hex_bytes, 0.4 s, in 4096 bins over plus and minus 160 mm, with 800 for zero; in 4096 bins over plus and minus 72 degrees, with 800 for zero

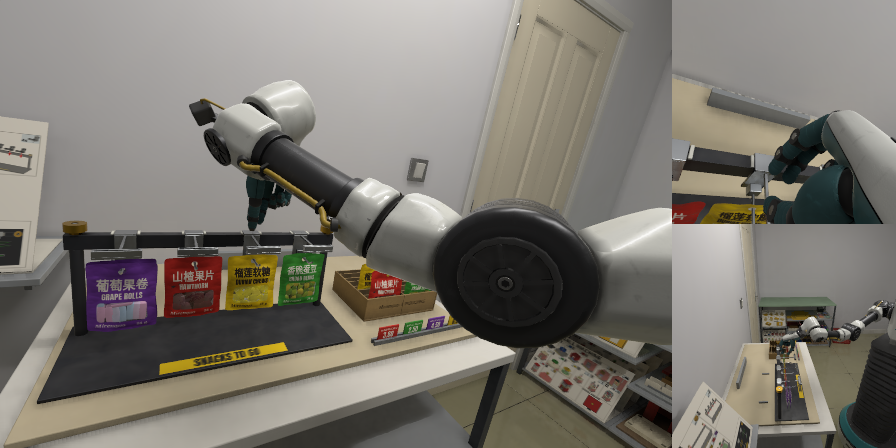R -128 145 542, -15 98 13, -8 -14 99, 17, tips 15 31 124, 24 63 126, 6 63 125, -10 40 66, -22 39 60. Base. Camera 1230, 3 24 97, 99 -14 0

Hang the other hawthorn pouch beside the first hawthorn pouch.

4F78DF7C283F834796D07800800800800800800800800800800800800800800800800800800
